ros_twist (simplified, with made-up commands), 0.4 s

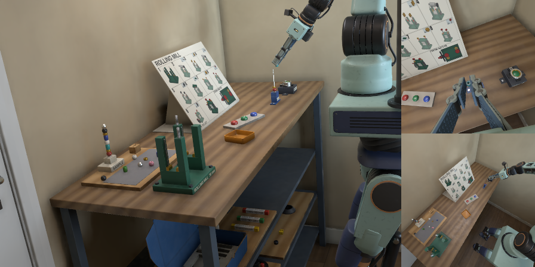R 419 -483 179, 64 -5 -77, -8 -100 -1, 11. Base. Camera -129 1299 516, 44 -84 -31, -90 -43 -12

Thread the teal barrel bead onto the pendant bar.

twist: {linear: {x: 0.001, y: -0.016, z: -0.004}, angular: {x: 0.00, y: 0.00, z: -0.08}}
gripper: {position: 0.008}
cmd_vel: {linear: {x: 0.000, y: 0.000}, angular: {z: 0.000}}
